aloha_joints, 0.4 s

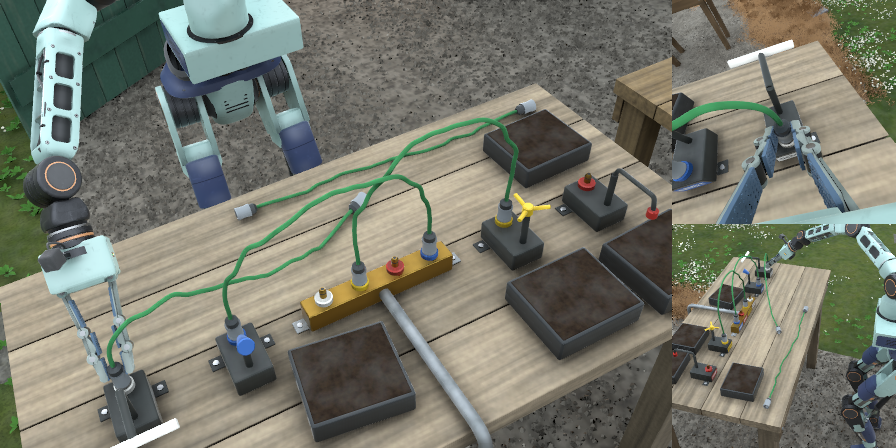R joints 52 67 27 59 16 21 -58, 735 -425 86, 72 -5 -69, -7 -100 1, 23. Torso joints 362. Base. Camera 1408 -306 900, -66 25 -71, 43 90 -9
[0.905, 1.170, 0.471, 1.032, 0.280, 0.372, -1.014, 0.16, 0.362, 0.000, 0.000, 0.000]

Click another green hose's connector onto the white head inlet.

[0.899, 1.225, 0.465, 1.001, 0.273, 0.372, -1.023, 0.01, 0.361, 0.000, 0.000, 0.000]
